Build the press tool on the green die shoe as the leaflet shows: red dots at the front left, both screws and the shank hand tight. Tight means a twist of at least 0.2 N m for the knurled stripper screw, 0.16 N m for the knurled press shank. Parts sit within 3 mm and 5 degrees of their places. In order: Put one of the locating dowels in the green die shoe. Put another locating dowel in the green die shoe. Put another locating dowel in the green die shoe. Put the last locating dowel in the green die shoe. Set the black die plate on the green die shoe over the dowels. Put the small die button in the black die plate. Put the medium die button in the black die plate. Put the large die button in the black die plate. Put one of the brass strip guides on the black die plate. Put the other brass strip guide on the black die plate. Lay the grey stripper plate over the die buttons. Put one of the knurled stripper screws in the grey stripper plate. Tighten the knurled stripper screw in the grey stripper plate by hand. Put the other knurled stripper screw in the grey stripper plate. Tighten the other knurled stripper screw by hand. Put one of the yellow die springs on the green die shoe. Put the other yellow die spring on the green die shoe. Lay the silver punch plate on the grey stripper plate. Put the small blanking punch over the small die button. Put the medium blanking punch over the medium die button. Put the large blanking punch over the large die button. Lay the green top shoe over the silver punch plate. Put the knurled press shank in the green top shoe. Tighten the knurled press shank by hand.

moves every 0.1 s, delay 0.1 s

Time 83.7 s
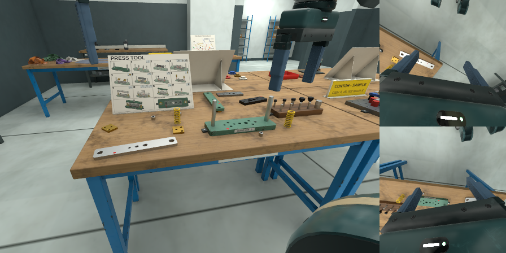C527 R553521337500600500415500448110e599497287 L451508307500600500415500447110e437477237 E468528

hold
R500498500 L500498500
R500493500e500493500 L500493500e500493500
R500486500e500485500 L500486500e500485500
R500479500e500480500 L500479500e500480500
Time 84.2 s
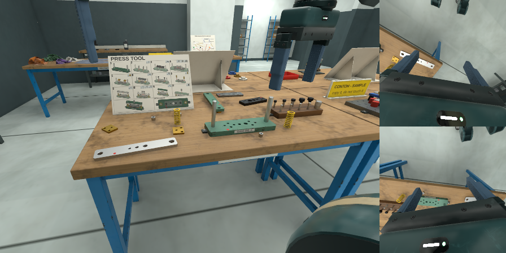C527 R553521337500600500415500448110e599497287 L451507307500600500415500448110e437477237 E468528

R500475500e499477500 L500475500e501480502
R500475500e499477500 L500475500e501480502
R500478500e500478500 L500478500e500479501
R500479500e500478500 L500479500e500479500
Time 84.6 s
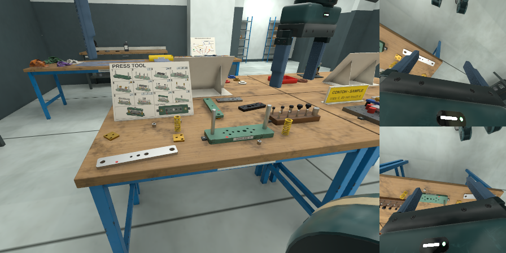C527 R553519337500600500415500448110e599497287 L451506307500600500415500448110e438477238 E468528

R500479500e500479500 L500479500e500479500
R500480500e500480500 L500480500e500480500
R500481500e500480500 L500481500e500480500
R500480500e500480500 L500481500e500480500
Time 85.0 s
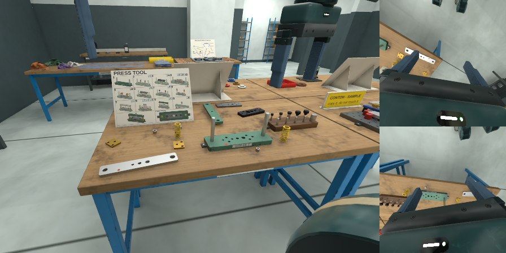C527 R553519337500600500415500448110e599498287 L451506307500600500415500448110e438478238 E468528

R500480500e500480500 L500480500e500480500
R500480500e500480500 L500479500e500480500
R500482500e501481500 L500481500e500479500
R500486500e502483501 L500486500e498478498
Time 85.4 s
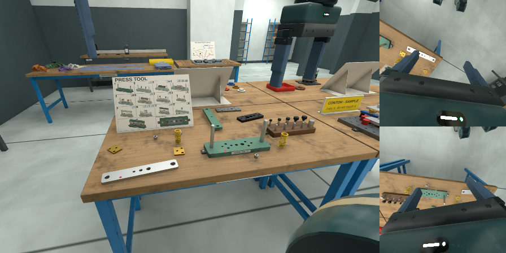C527 R553520337500600500415500448110e599497287 L451506307500600500415500448110e438477238 E468528

R500492500e502490501 L500492500e498485498
L500498500
R500500500
hold
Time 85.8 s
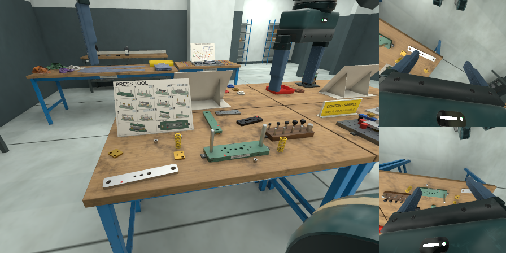C527 R553521337500600500415500448110e599498287 L451508307500600500415500447110e437477237 E468528

L500499500
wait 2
R502501500500501500500
R505502500500503500500
R509503500500504500500e505503496
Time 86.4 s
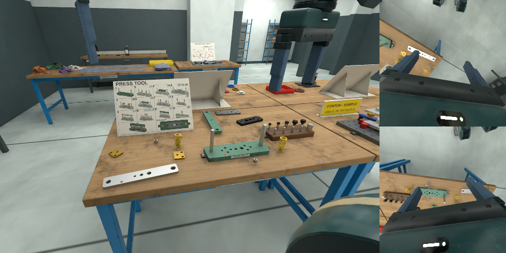C527 R553521337500600500414500449110e600498287 L451508307500600500415500447110e437477237 E468528

R512504500500505501500e507505494
R515506500500507501500e509508493
R517509499500508501500e511510492
R519511499500509501500e512511491
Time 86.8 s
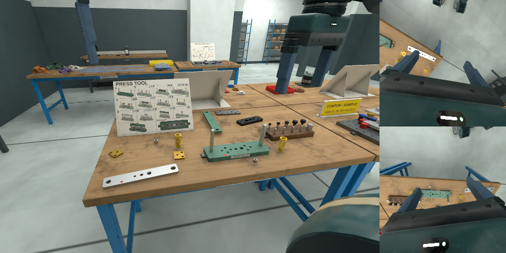C527 R558523337499600500410499455110e603500285 L451508307500600500415500447110e437477237 E468528

R520513499500510501500e512514492
R520515498499511501500e513516492
R520517498499511502500
R519520498499511502500
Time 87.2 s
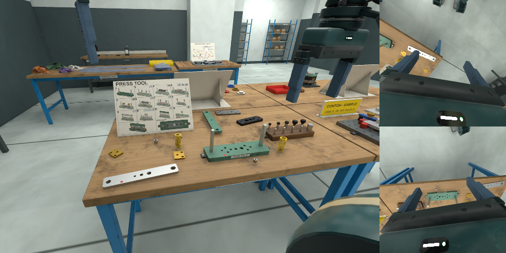C527 R567529336497600500405497469110e608506281 L451508307500600500415500448110e437477237 E468528

R517523498498511502500e511522495
R514524498497511502500e510523497
R510526499497510501500e509524500
R507527500498509501500e508525501
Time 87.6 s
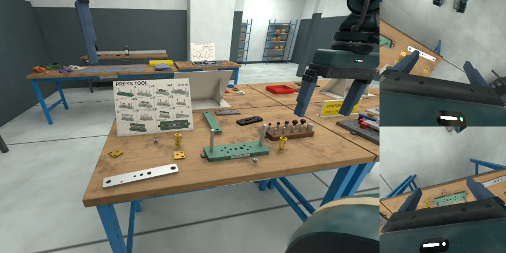C527 R575540335492600498401492488110e614519278 L451508307500600500415500447110e437477237 E468528

R503527500498508501500e507526502
R499526500497507501500e505526505
R495525501497506501500e503525507
R492524502498505500500e501523509
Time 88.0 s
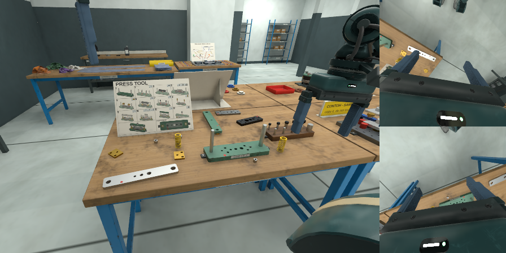C527 R576553335490599495401490500110e617530280 L451508307500600500415500447110e437477237 E468528

R490522502499504500500e499522511
R488520503499503499500e498519512
R486517503500502498500e497517513
R485515503500502498500e496514514
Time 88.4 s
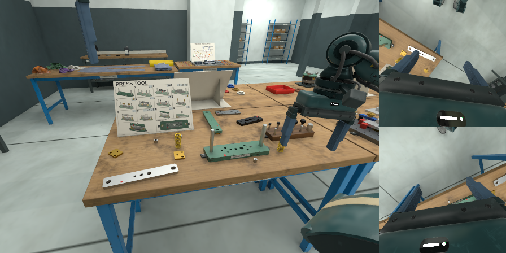C527 R571562336490599493401490506110e616538285 L451508307500600500415500448110e437477237 E468528

R485512503501502498500e496511513
R486510503501501498500e496508512
R486508503502501498500e494507512 Le500501501
R487506503502501497500e495505512
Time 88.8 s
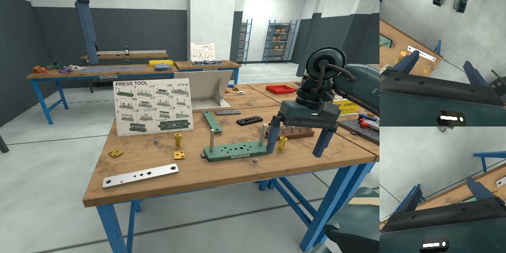C527 R565567338493600494401494508110e614542290 L451508307500600500415500447110e437477237 E468528

R488504503502501497500e495504511 Le500500500
R490504502502500497500e495502508
R492502502503500498500e496500506
R493502502502501498500e497501506
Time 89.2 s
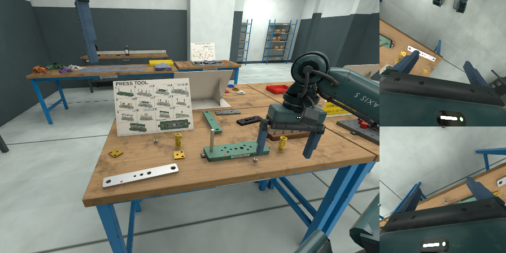C527 R560569339498600498400498509110e612543294 L451508307500600500415500448110e437477237 E468528

R494501502e497501506 Le500498499
R496500501501500499500e498500504
R498500501502500499500e499499501
R499501500e499500501
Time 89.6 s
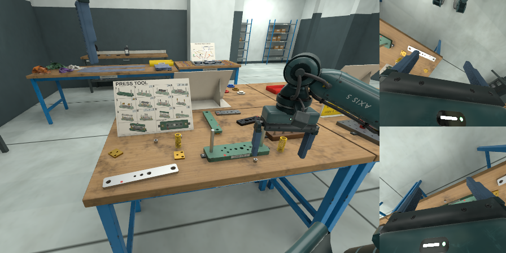C527 R558570339500600500400500509110e611543296 L451508307500600500415500448110e437477237 E468528

Re499500501
hold
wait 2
B501498499
B503494499
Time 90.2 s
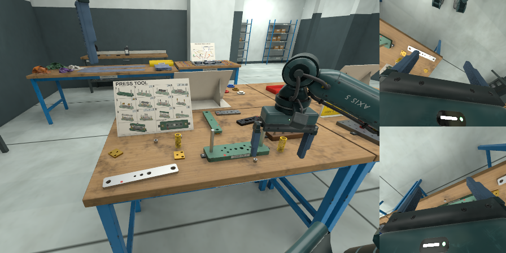C527 R557570340500600500400500510110e611543296 L451508307500600500415500447110e437477237 E468528

B505491498
B507488497
B509485496
B510483496
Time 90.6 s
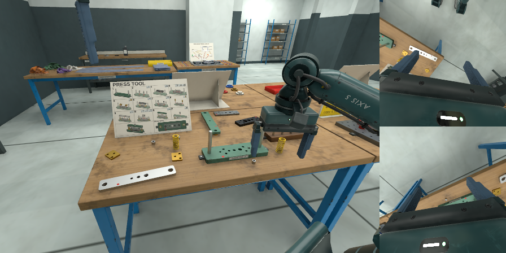C527 R557570340500600500400500510110e611543296 L451508307500600500415500447110e437477237 E468528

B511480495
B513477494
B514475494
B515473494
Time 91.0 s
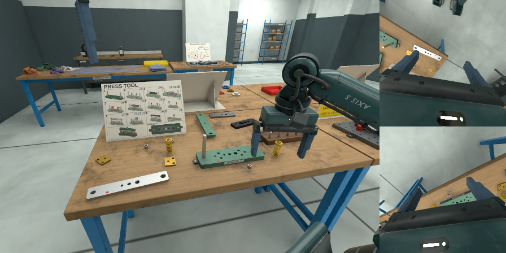C527 R557570340500600500400500510110e612543298 L451508307500600500415500447110e438477239 E468528

B516470493
B518468492
B519466491
B520465491
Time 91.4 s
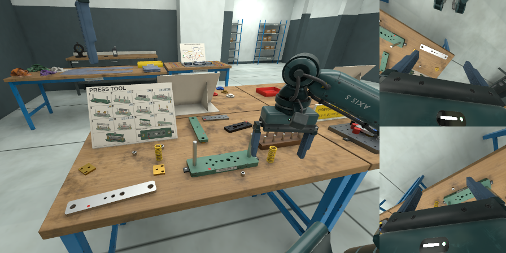C527 R557570340500600500400500510110e612543298 L451508307500600500415500447110e438477239 E468528

B520464491
B521463491
B521461491
B522460491
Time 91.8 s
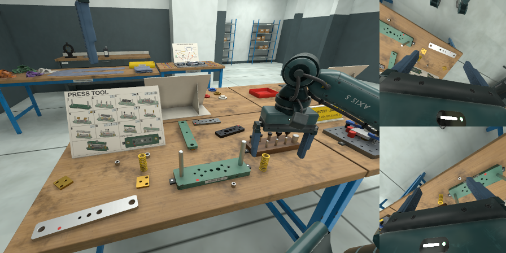C527 R558570340500600500400500510110e612543298 L451508307500600500415500447110e439477240 E468528

B522460490
B522460490
B522460490
B523460490
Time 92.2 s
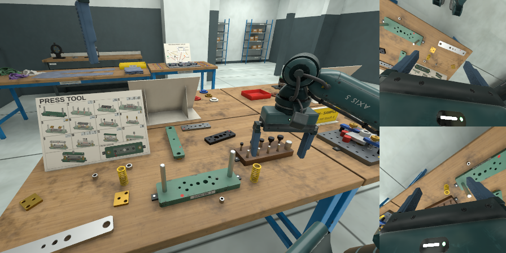C527 R558570340500600500400500510110e611543296 L451508307500600500415500447110e437477237 E468528

B522461490
B521462491
B521463491
B520464491
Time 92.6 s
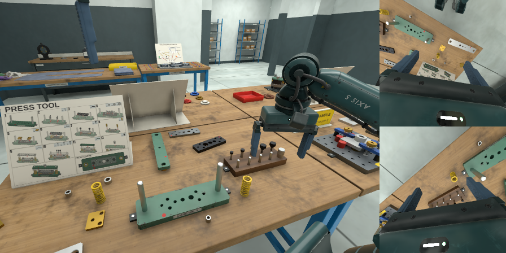C527 R558570340500600500400500510110e612543298 L451508307500600500415500447110e438477239 E468528

B519465491
B519467492
B518469493
B516471493
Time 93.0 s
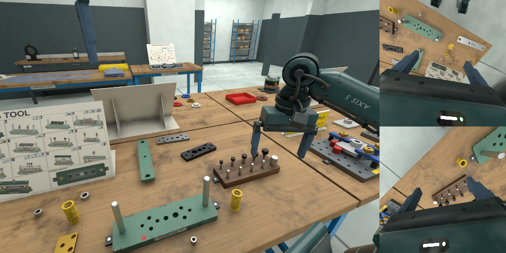C527 R557570340500600500400500510110e612543298 L451508307500600500415500447110e438477239 E468528

B515473493
B514475494
B513477495
B511480495
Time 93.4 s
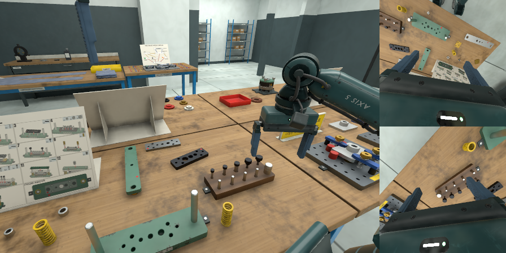C527 R557570340500600500400500510110e610543296 L451508307500600500415500447110e437477237 E468528

B509483495
B508486496
B506489498
B504493499
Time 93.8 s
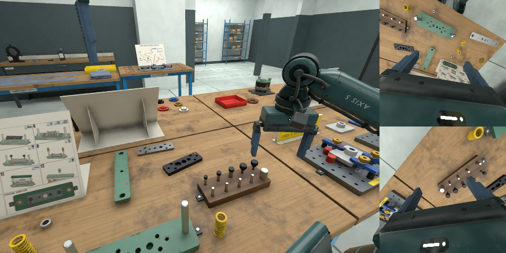C527 R557570340500600500400500510110e611543297 L451508307500600500415500447110e438477238 E468528

B503496499
hold
hold
hold
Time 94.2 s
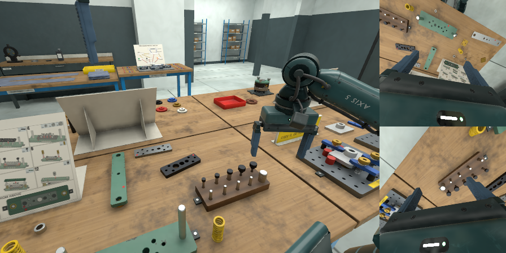C527 R558570340500600500400500510110e611543296 L451508307500600500415500447110e437477237 E468528

hold
hold
hold
E509506
E532524
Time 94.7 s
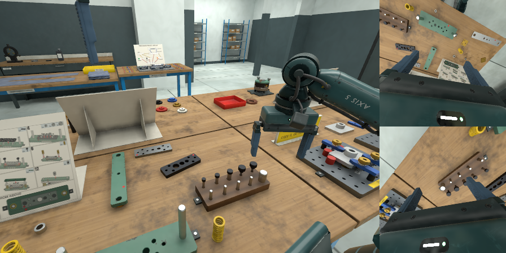C527 R557570340500600500400500510110e611543296 L451508307500600500415500447110e437477237 E468528

E563546
E588564
E594568
E577556
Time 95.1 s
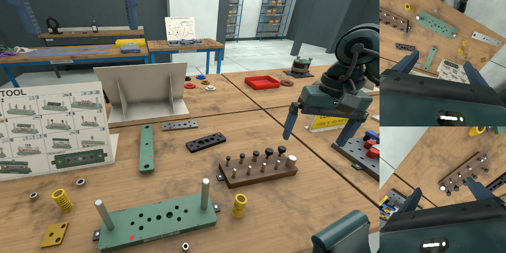C538 R586565322500600500406500535110e626538266 L475503318500600500404500472110e443472254 E483539

hold
hold
hold
hold
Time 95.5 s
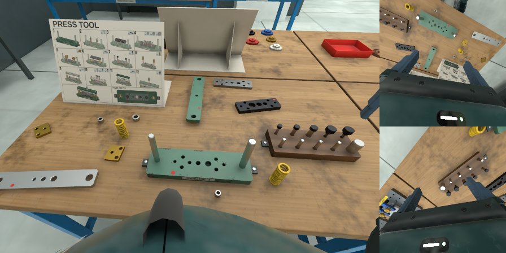C547 R604561304500600500416500554110e632535241 L495499323500600500400500492110e451468267 E495548

hold
hold
hold
R495504503500501500460 L496505502500498500460
R489509507500503500460 L491512505500495500460e485501505
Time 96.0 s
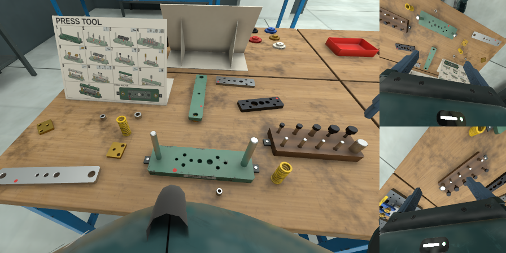C547 R604562304500600500416500555109e632534241 L494500324500600500400500491104e450468268 E495548

R480516513500505500460 L482521509500491500460e473504510
R472522519500508501460 L475530513500488500460e467506512
R465526522500509501460 L471536515500485500460e466507511
R463528523500510501460 L470538515500484500465e467509511
